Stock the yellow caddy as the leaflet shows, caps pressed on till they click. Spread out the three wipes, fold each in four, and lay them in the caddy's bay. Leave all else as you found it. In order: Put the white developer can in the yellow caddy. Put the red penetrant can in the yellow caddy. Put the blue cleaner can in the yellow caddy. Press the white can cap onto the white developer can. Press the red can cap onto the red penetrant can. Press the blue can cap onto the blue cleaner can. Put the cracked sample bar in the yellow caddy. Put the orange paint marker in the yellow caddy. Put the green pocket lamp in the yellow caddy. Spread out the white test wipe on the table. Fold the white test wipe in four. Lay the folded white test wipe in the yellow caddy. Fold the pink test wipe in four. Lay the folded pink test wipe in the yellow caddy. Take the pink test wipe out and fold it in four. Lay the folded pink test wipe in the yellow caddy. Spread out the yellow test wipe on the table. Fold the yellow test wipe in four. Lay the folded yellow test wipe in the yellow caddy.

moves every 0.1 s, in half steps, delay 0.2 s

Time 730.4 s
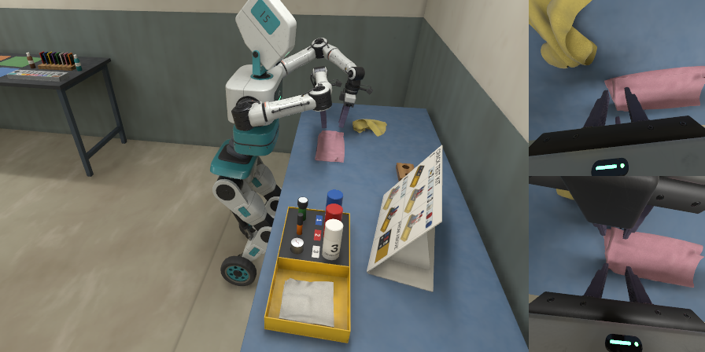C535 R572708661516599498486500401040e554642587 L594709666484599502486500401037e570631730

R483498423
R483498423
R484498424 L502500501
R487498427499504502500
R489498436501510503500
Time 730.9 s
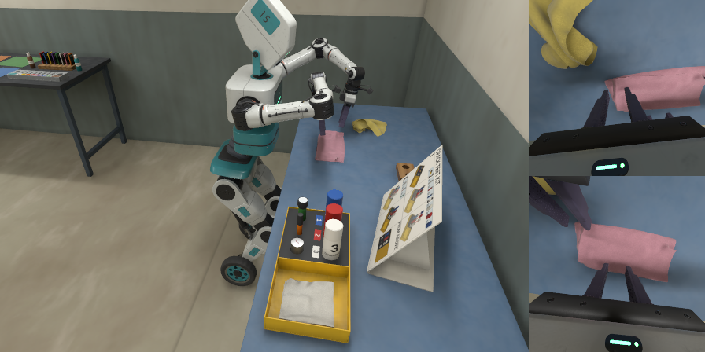C535 R568708640516599498486501401040e552641566 L594709666484599502486500401037e570631730

R493500445500516504500 L503502499499500497500
R497502457501522505500 L503504499
R501502463501528505500 L502504501499502497500
R502502464503532506500 L503504499499502497500
R503502467502534508500 L503504499499502497500
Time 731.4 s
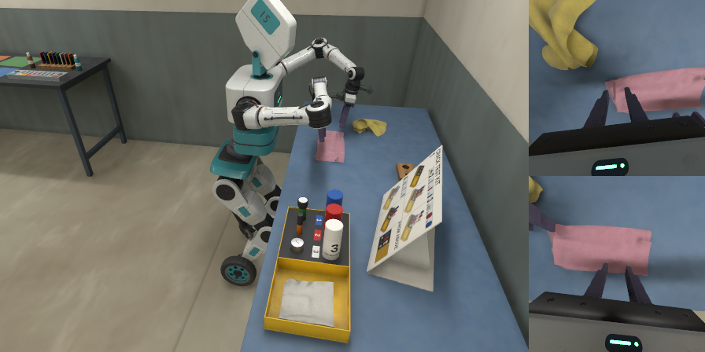C535 R566708626512599498469502405040e548642553 L595709666486599502485500401037e570631730

R503502467502534508500 L501504498500502496500
R503502467503534506500 L503504499
R502502469503532506500 L503502499499502497500
R504502470503532506500 L502504501499502497500
R504502470501532505500 L502504501
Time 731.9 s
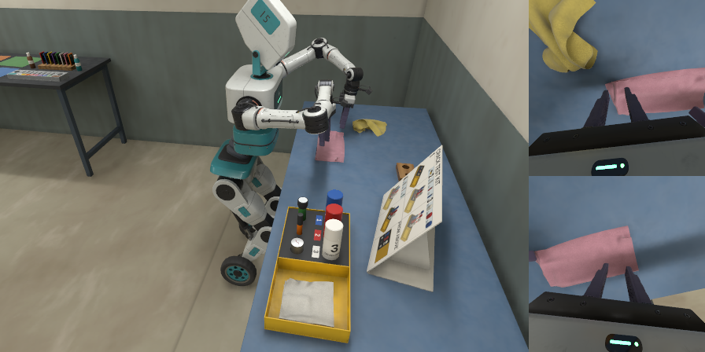C535 R567708616505600498441501420040e544644545 L596710665489599502483500401037e570631731

R504502473502532504500 L503504499499500497500e497492498
R509504477502532504500 L501504498500502496500e497490498
R512504484501534503500 L501502498500502496500e499498502
R516506488500534500500 L503502499499500497500e500502504
R516506493500534500500 L502504501499500497500e498500503
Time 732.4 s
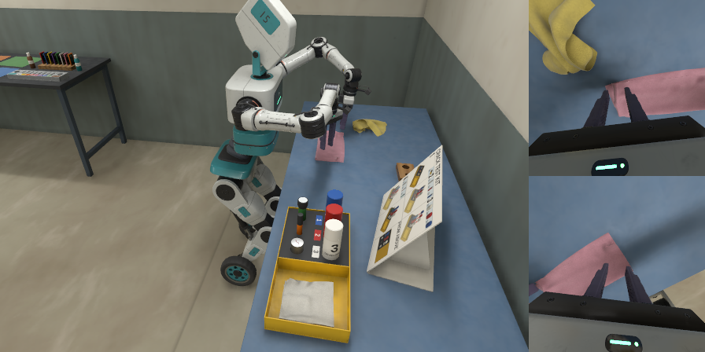C535 R569709610500600500418500442040e541645540 L596711665492600502482500402037e569630731

R516506493500532500500 L500504500499500497500
R517506494500532500500 L500504500499500497500
R517508494500532500500 L502504501499500497500
R516508496500534500500 L502502501499500497500
R516506496500534500500 L500502500500500496500
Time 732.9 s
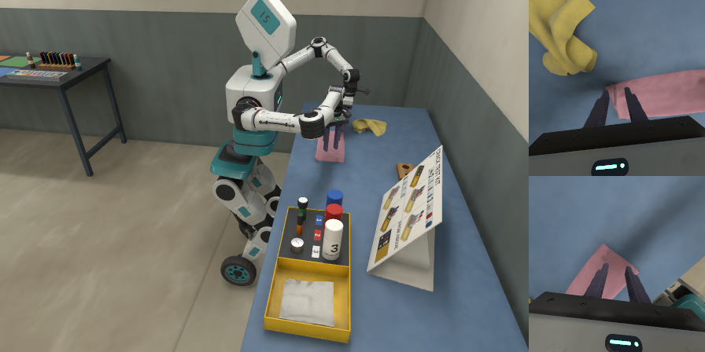C535 R574711608500600500404500471040e541646540 L596712666495600501482500402037e569630732

R517506494500534500500 L501504498500500496500
R517506494500532500500e501494503 L501504498499500497500
R517506494500532500500 L500504500499500497500
R515506495501530498500 L502504501499500497500
R512506495501526498500 L502502501499500497500
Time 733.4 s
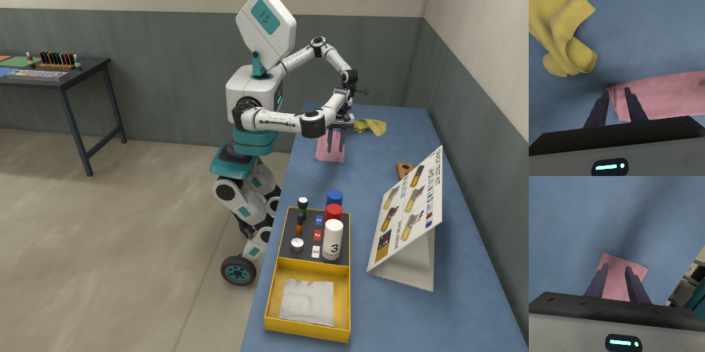C535 R578713606499600500400499503040e542646541 L596713665498600501482500402037e569630732

R509504496500518500500
R505502499498510499500 L500500500
hold
R500500500500500500500
hold
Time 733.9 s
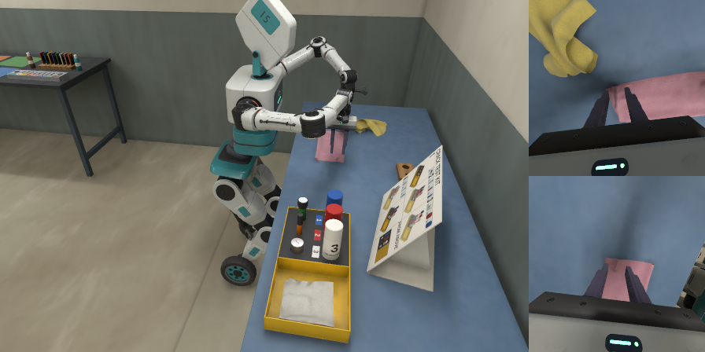C535 R580714606500600500402500518040e542646541 L597713665500600500482500402037e568630733

hold
R500502500 L500504500
R497508501 L500510500
R497516501 L498516499
R497520501 L498518499
R496522500 L498522499
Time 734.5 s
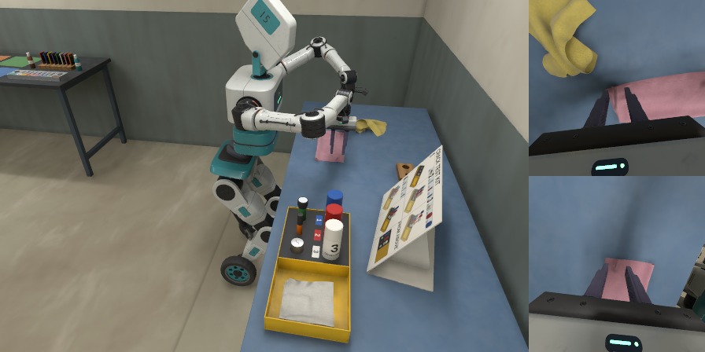C535 R580715606500600500402500517040e542647541 L597715665500600500482500402037e569631733

R496524500 L498524499
R496522500 L499522497
R498518499 L501518498
R498512499 L500512500
R498508499 L500506500
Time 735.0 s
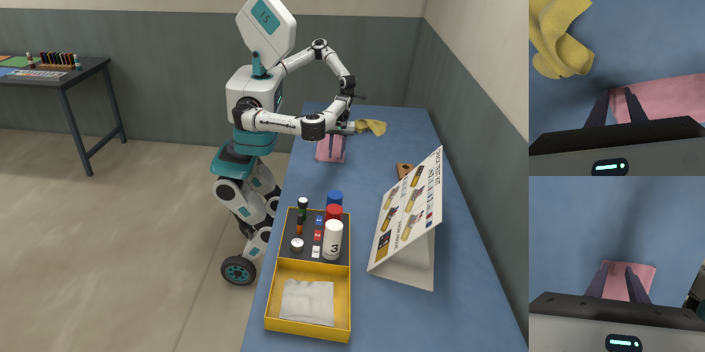C535 R579721606500600500402500517040e542650540 L596721665499600501482500402037e570633732

L500502500498500499497
L500502500
hold
hold
hold
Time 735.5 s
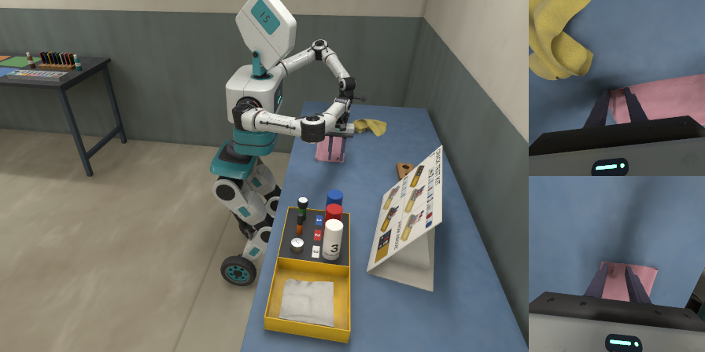C535 R579722605500600500402500517040e542650540 L596722665500600500482500402034e570634732

hold
R500500500500500500490 L500500500500500500490
L500500500500500500490
L500500500500500500503
hold
hold
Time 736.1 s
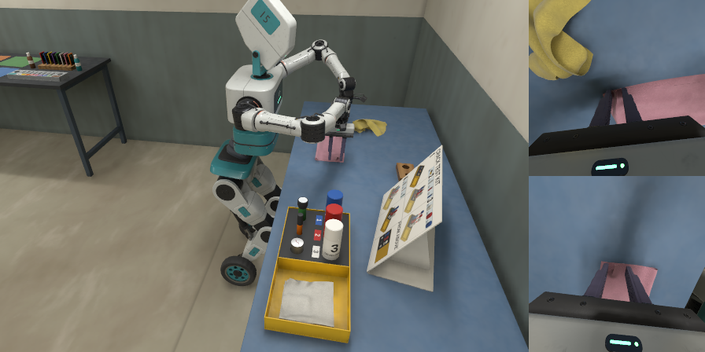C535 R579722605500600500402500517038e542650540 L596722665500600500482500402024e570634732

hold
R500500500500500500490 L500500500500500500490
hold
hold
hold
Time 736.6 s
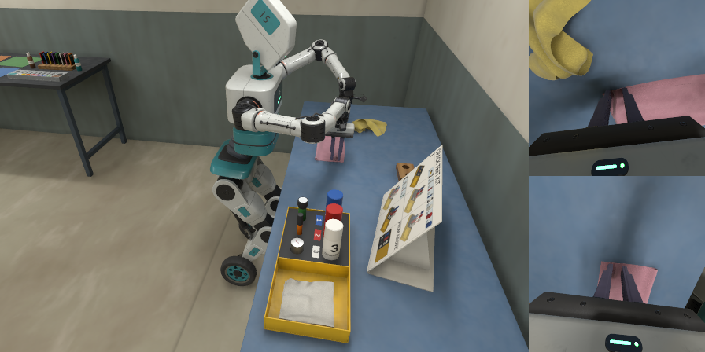C535 R579722605500600500402500517020e542650540 L596722665500600500482500402017e570634732

hold
hold
R499500502500500500490 L500500500500500500492
hold
R500500500
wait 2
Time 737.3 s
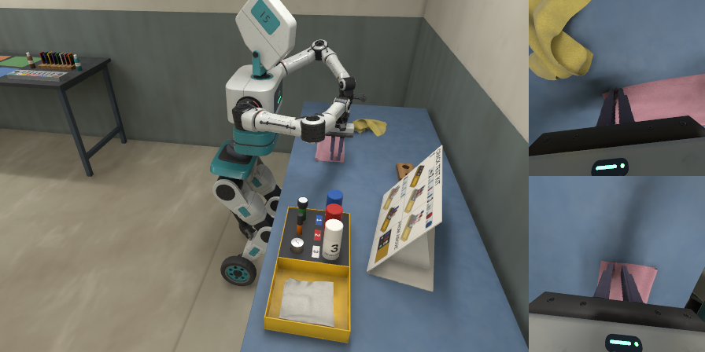C535 R579722606500600500402500517020e542650540 L596722665500600500482500402008e570634732

hold
R500500500500500500495 L500500500500500500495
R500500500500500500495
hold
hold
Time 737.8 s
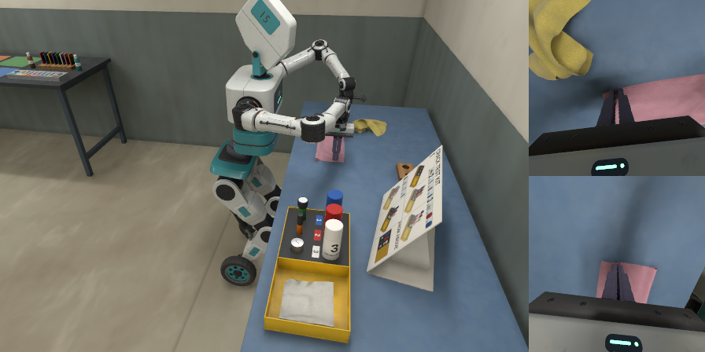C535 R579722606500600500402500517002e542650540 L596722665500600500482500402006e570634732

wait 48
R500496500 L500496500
R500492500 L497490501500504500500
R497484501 L495484501500506500500
R497478501 L495478501500508500500
R497474501 L493474500500510500500
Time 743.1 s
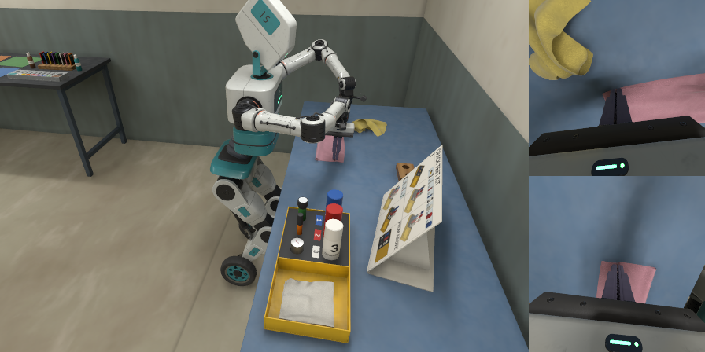C535 R579721606500600500402500517002e542649540 L596721665500600500480500402002e570633733

R497474501 L493474500502512501500
R495472501 L493474500502512501500
R495474501 L492474502500510500500
R497476501 L492476502500510500500
R497480501 L495480501500508500500
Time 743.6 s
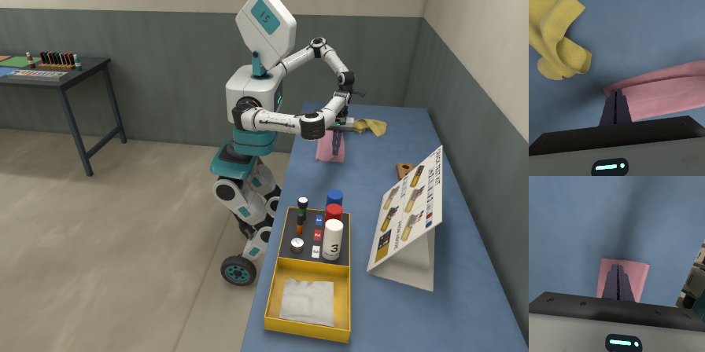C535 R578715606500600500402500517002e541647540 L594715665500600500472500404002e568631734

R498486499 L497486501500506500500
R500492500 L498492499
hold
hold
hold
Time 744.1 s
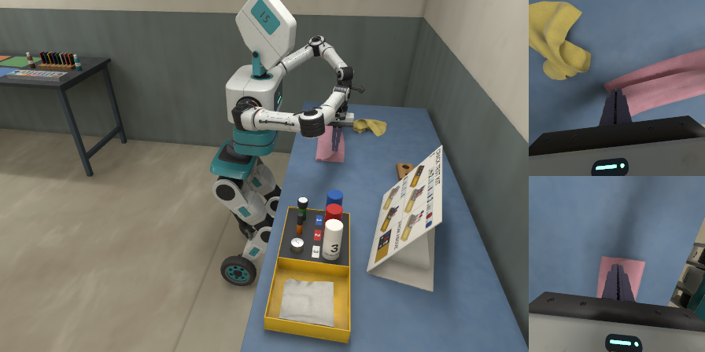C535 R577710606500600500402500517002e541644540 L593710665500600500466500406002e567629735

R493494500 L495494501500502500500
R487486499 L486484501500504500500
R479472500 L477472500500508500500e490482506
R470464499 L468466500502510501500e487478506
R466458499 L463458499500510500500e484478507
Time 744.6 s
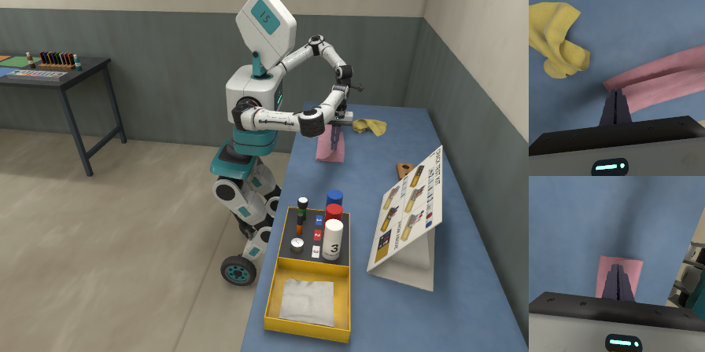C535 R575707606500600500402500517002e540643539 L590706665500600500463500407002e566627736

R462454498 L459454499499512502500
R461450500 L458452501501514503500
R462452498 L458452501502514501500
R464452498 L461452500500512500500
R467450501e485468498 L463452499500512500500
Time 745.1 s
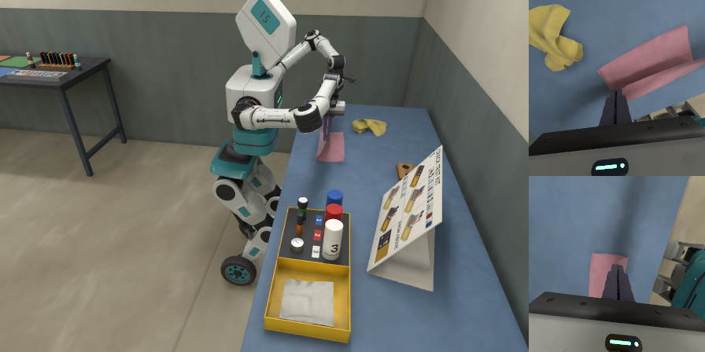C535 R564694606500600500402500518002e536636536 L579694665500600500452500412002e561622738

R468450500 L465450500501512503500
R469448498 L465446500501512503500
R469446498 L466446499502512501500
R469446501 L467446501502512501500
R470446499 L469446501500512500500e481474501
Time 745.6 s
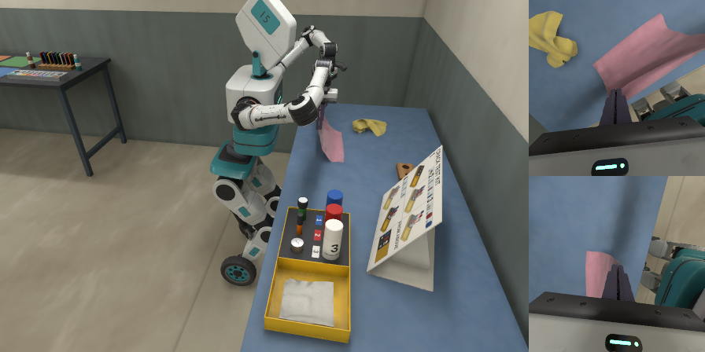C535 R555679605500600500402500517002e532628536 L569679665500600500442500418002e557617739

R473446498e477460503 L470446499500510500500
R478448499e470454503 L474448501502508501500
R481450501e475462506 L479450500
R484450500e484472507 L484450500500502500500
R487448499e482468508 L487450499
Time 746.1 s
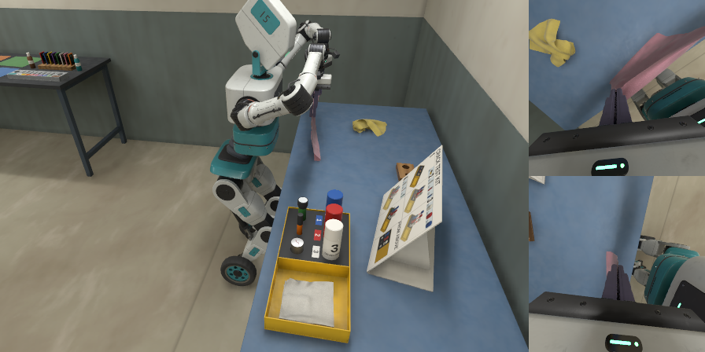C535 R548665605500600500402500518002e526618537 L562665665500600500436500423002e552611738

R488448497e472460509 L488450500
R488452497e466460510 L488450500
R489456498e471464511 L488456500
R491462499e481474509 L491464499
R494476499 L496476500
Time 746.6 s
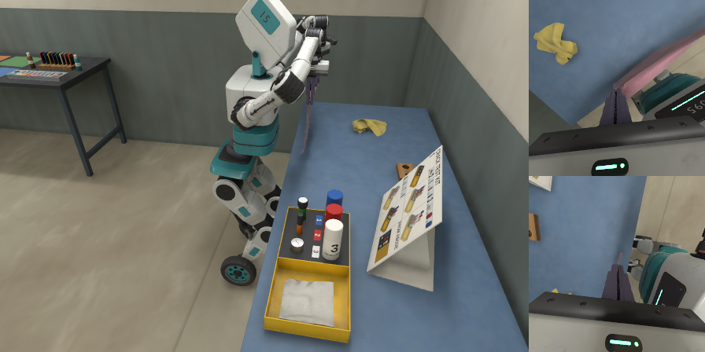C535 R545651605500600500402500517002e518609539 L558651665500600500436500423002e549606736

R497488498 L497486501
R500494500
hold
R500500500
hold
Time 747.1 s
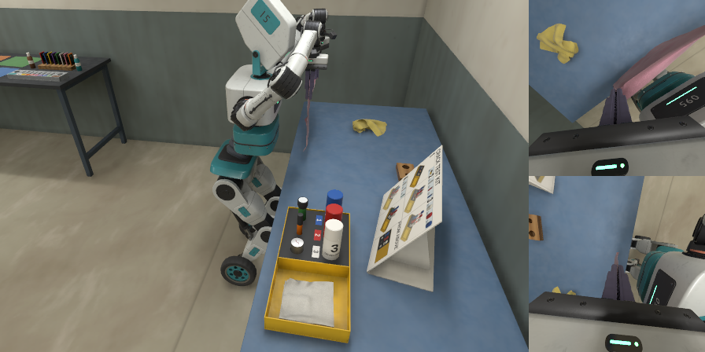C535 R544647605500600500402500517002e517607540 L557647665500600500436500423002e548604735

L500500500
hold
hold
hold
hold
